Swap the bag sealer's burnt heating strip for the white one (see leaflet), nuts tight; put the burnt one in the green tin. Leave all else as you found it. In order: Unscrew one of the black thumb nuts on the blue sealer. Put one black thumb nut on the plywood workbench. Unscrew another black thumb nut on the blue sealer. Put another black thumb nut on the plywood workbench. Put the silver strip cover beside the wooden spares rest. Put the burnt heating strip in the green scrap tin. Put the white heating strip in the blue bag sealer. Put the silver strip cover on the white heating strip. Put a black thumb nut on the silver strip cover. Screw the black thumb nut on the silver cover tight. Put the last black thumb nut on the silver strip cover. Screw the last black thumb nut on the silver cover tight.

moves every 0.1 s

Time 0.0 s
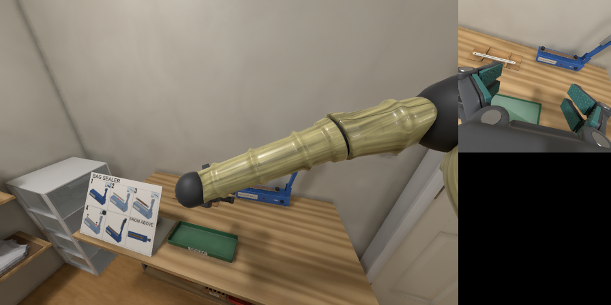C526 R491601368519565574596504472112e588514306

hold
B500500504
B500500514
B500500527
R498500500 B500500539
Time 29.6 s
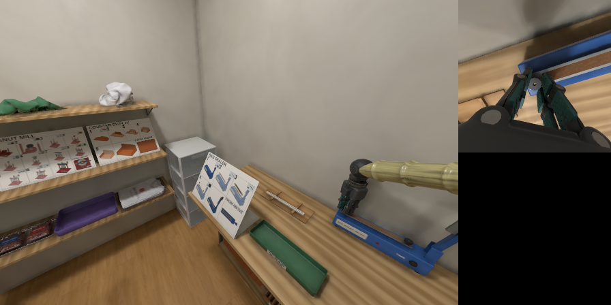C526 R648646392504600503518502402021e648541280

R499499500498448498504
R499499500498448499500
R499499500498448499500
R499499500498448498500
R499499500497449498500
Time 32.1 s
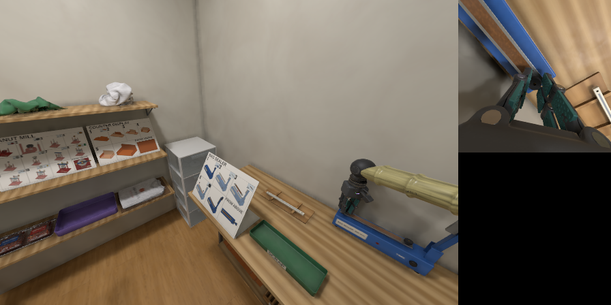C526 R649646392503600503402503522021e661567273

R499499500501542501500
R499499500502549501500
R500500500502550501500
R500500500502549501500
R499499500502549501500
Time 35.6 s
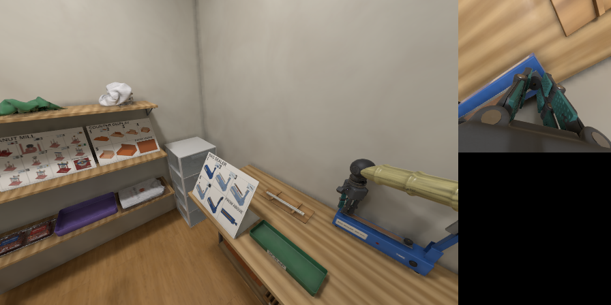C526 R648646392504600504506496600021e659561273

R499499500497450499500
R499499500497450498500
R499499500498450498500
R499499500498450498500
R500500500498450498500
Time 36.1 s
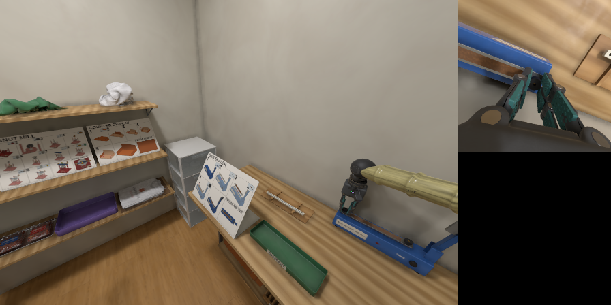C526 R649646392504600504421501562021e661565273

R500500500498454499500
R500497500499472499500
R500494500
R500495500500499500500
R499498500
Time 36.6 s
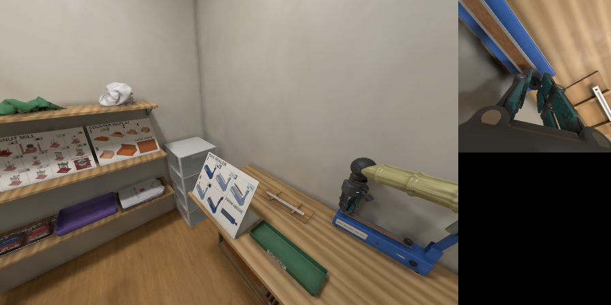C526 R649645392504600504403503522021e661565273

hold
hold
R500493500
R499487498500503500500
R498485490500518500500
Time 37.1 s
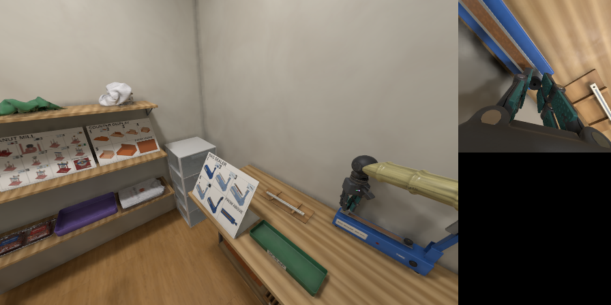C526 R648641391504600503404503528021e661564272

R496487480500534500500
R494491466500538501500e513489474
R491496456500537502500e517492466
R492503455500539502500e516493465
R492508460500543502500e513496470
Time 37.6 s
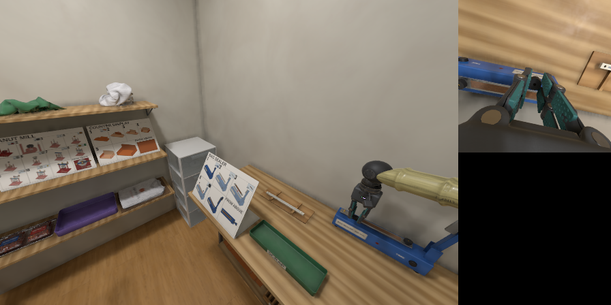C526 R644639371504600502448500585021e668558257

R493517468499545502500
R495525474499546502500
R496534482500546501500
R497540488500544501500
R498540494500539501500
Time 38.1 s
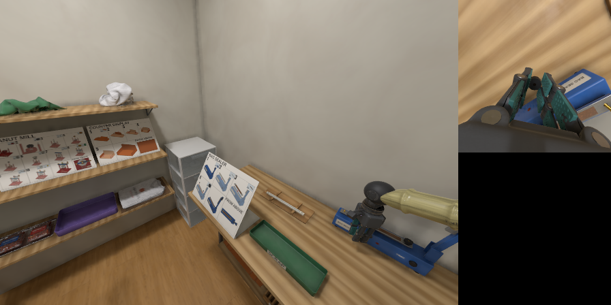C526 R642656360501600499530500595021e671560250

R499536498501533501500
R499528499501525501500
R499518500501517500500e501510502
R499509500500509500500
R500503500500503500514
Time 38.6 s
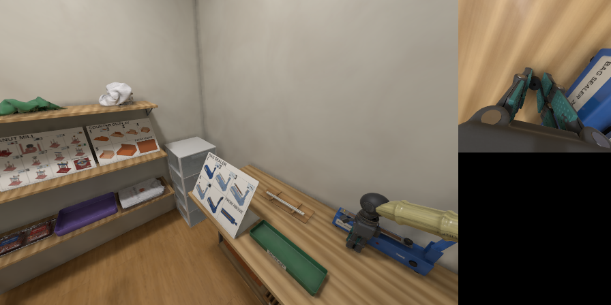C526 R642668360500600500561500579021e671566252

hold
hold
hold
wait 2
R499492500
R499483500500502500500
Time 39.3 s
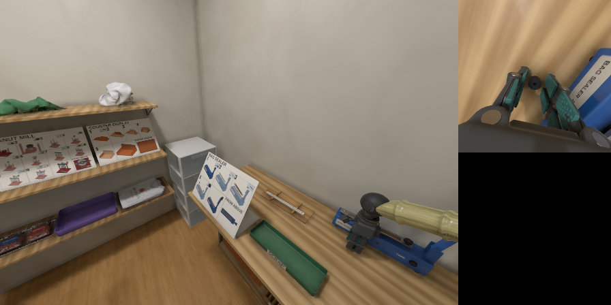C526 R642667359500600500561500579035e671565252

R500472500500511499500
R502464499501522498500
R508456499501532497500
R515454497501540497500
R525459495502545497500
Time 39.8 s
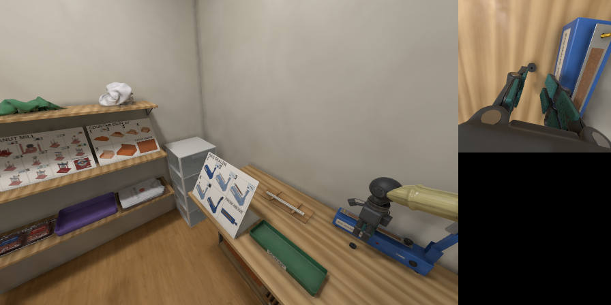C526 R646646359504600501591496542035e671553247

R535468493502546497500e501484484
R543480491501543497500e503492485
R548490490501538497500
R550496490501532497500
R548499491501527498500
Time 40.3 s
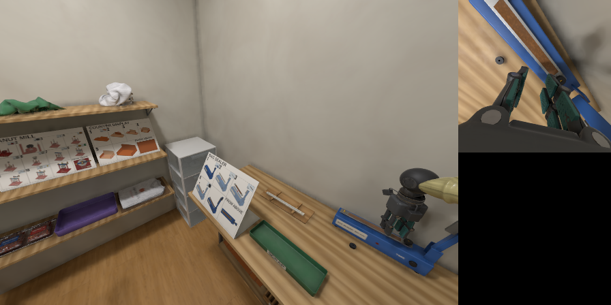C526 R670636354509600499594492467035e672549238

R540502492501526498500
R531505494500526497500
R518506496500519498500
R507507498500511498500
R502504499500505499500
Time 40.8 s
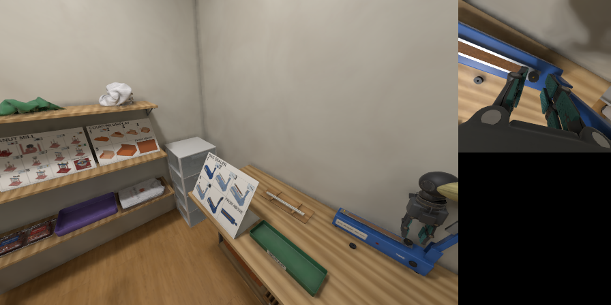C526 R684639351510599496574490433035e673550237

R500501501
hold
hold
hold
R499508500
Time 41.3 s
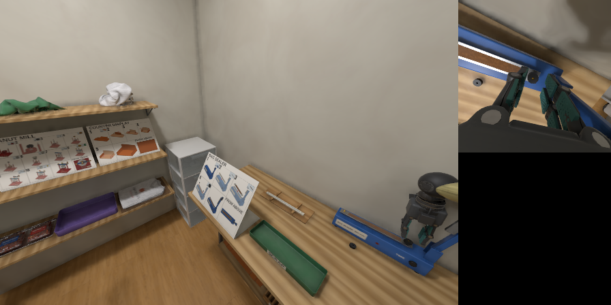C526 R685640351510599496573490432035e673550238

R499517500
R499518500
R499514500
R498508500
hold
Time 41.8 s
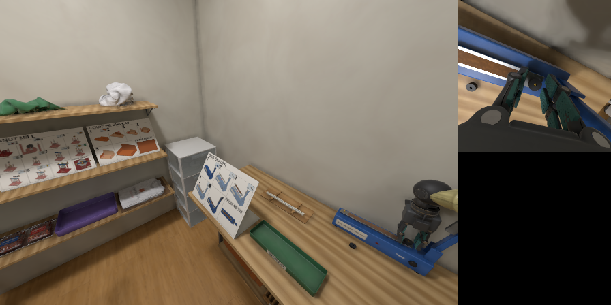C526 R684648351510599496573490432035e673553239

hold
R500499500500500500478
hold
hold
hold
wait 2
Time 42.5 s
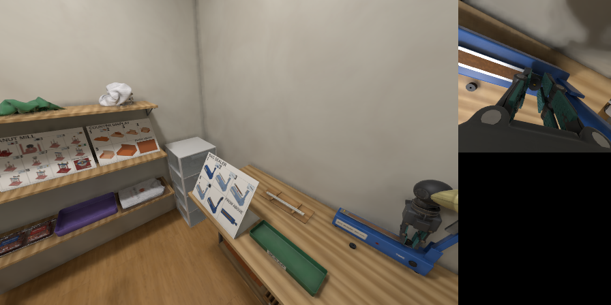C526 R684647351510599496573490432022e673553239

R499499500498479500500
R499499500496458501500
R499499500495450502500e503509498
R499499500494450502500
R499499500494450502500
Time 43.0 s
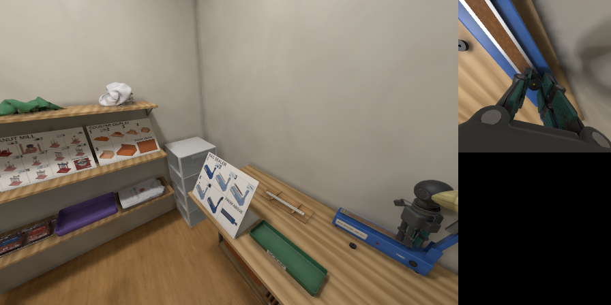C526 R684647351510599496599489496022e674556238

R499499501495450502500
R499499501495450502500
R500499501494451502500
R500499501494451502500
R500499501494450502500
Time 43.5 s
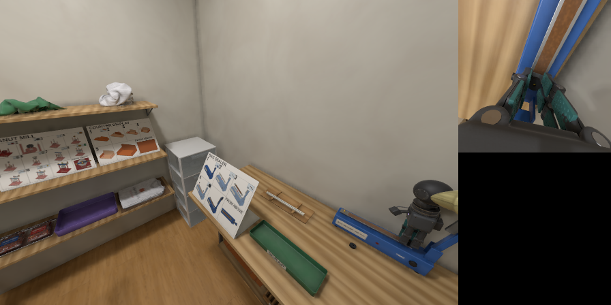C526 R684647351511599496561496579022e675557237

R500499501494450502500
R500499501494450502500
R500499501494450502500e502508499
R500499501494450502500
R500499501494450502500
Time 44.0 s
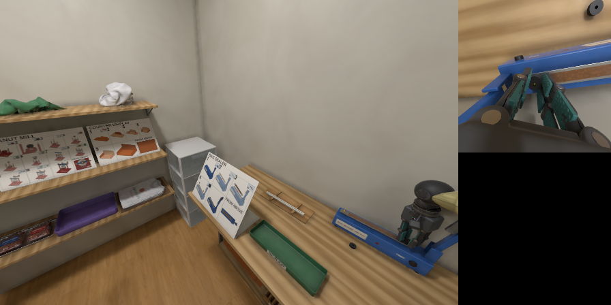C526 R684647350510599497470506595022e676560236

R500500501494451501500
R500500502494451501500
R500500502494454501500
R500500502497471500500
R500500502499490500500
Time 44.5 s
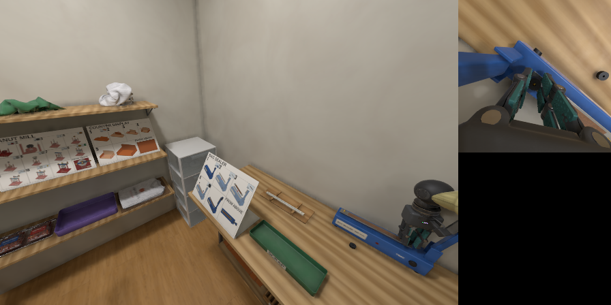C526 R684647350510599496410511543022e676561236

hold
hold
R500500501503521498511
R500500501505542497500
R500500501505549497500
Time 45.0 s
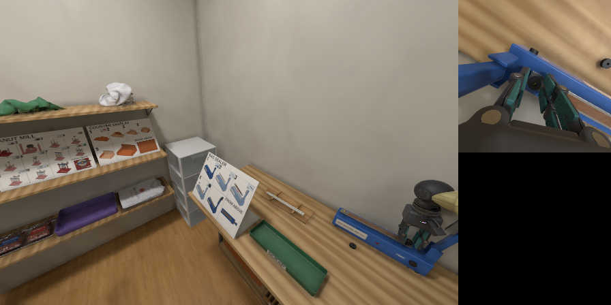C526 R685647351511599496427510567033e676560236

R499500500505549498500
R499499499506549498500e500499500
R499499499506549498500
R500499500505549498500
R499499501505549498500
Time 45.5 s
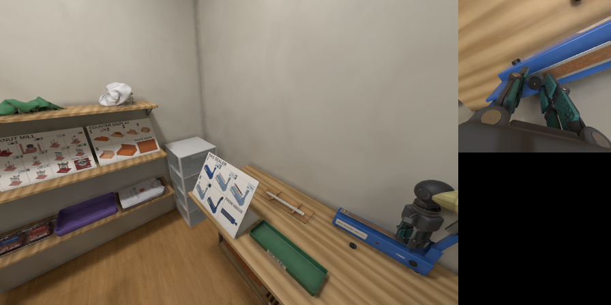C526 R684647350510599496512503599033e675559237

R499499501505549498500
R499500500505549498500e500500500
R499500500505549498500
R499500500505549498500
R499499500505548497500
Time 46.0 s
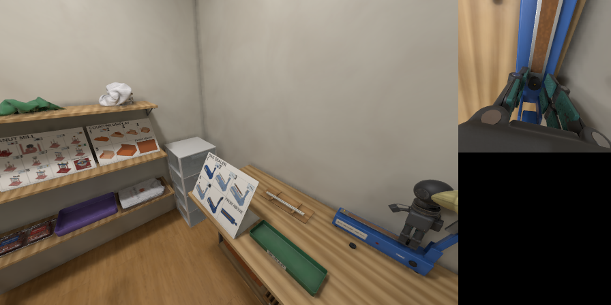C526 R684647351510599496587493548033e675557238

R499499501505548497500
R500499500506549498500
R500499500506549498500
R500499500505549498500
R499500500505546498484
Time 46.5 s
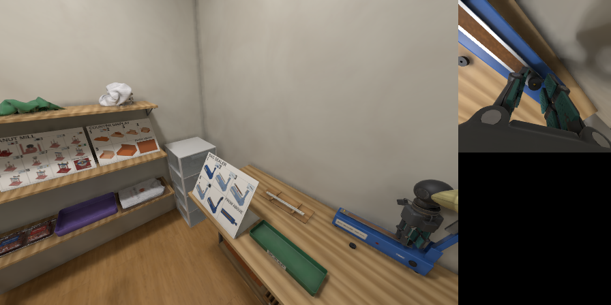C526 R684647351510599496590489458033e673554239

R499500500503531498500
R500499500501511499500
R499499501498484501500
R499499500496461502500e503508497
R499499500495451502492
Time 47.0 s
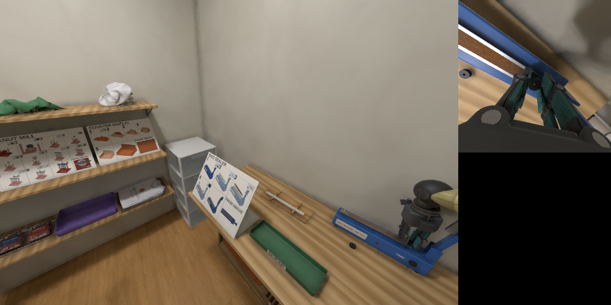C526 R684647351510599496590489458022e674554238

R499499500495449502500
R499499500494450502500
R499499501494451502500
R499499500494450502500
R499499500495450502500
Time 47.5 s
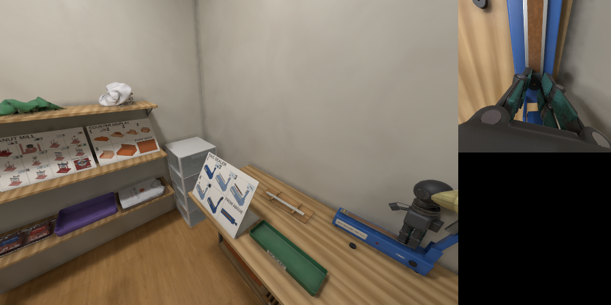C526 R684647351511599496586493551022e674557238

R500499500495450502500
R500499500494450502500
R500499500494451502500
R500499501494451502504e502508500
R500499500494450502500
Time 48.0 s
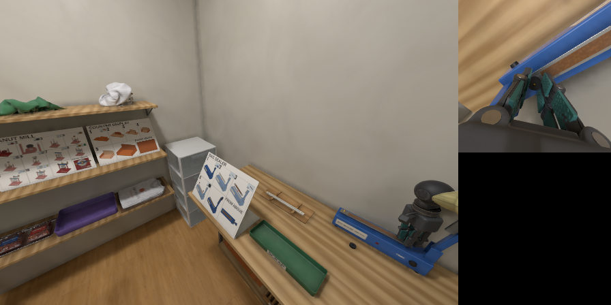C526 R684647350511599497508502600022e676559236

R500499500494450502500
R500499500493451502500
R500499500493451501500
R500499500494450501500
R500499500494454501500
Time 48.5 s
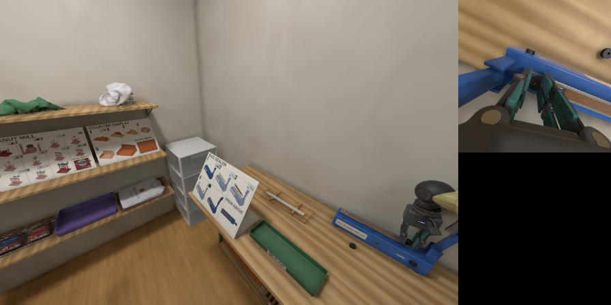C526 R684647350510599497423510563022e676561236

R500499500496472500500
R500499500498490500500
hold
hold
R500499500502521498511
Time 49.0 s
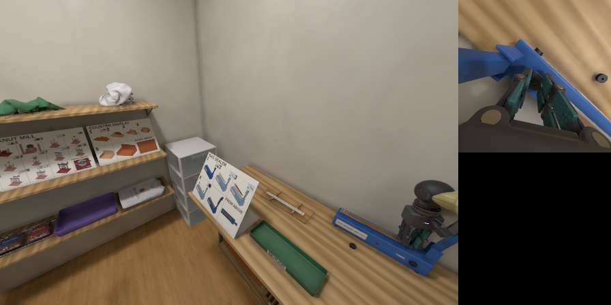C526 R684647350510599496410511541022e676561236

R500499500504542498500
R499499500505549498500e499498502
R499500501505549497500
R499500500505549497500
R499499500505549498500
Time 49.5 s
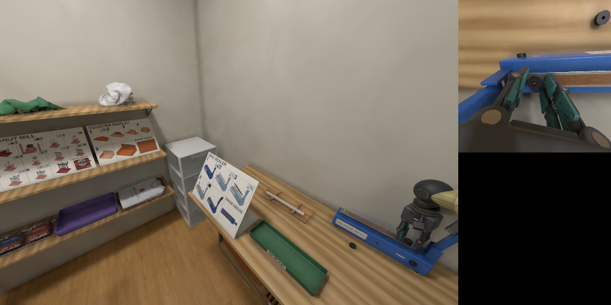C526 R684647350511599496475507597033e675559237

R499499500506549498500e500499500
R499499500506549498500
R499500500505548498500
R499499501505548498500
R499500501505549498500
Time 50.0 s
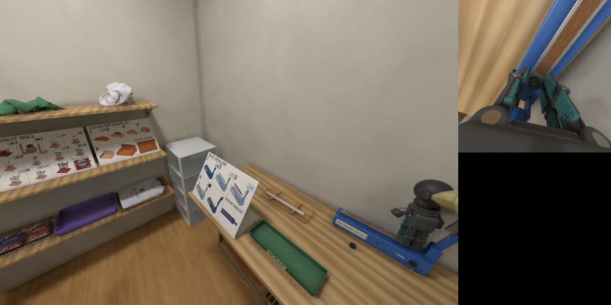C526 R684647351510599496563496577033e675557237

R499499500505549498500
R500499500505549497500e499497500
R500499500505549497500
R499500500506549498500
R499499500506549498500
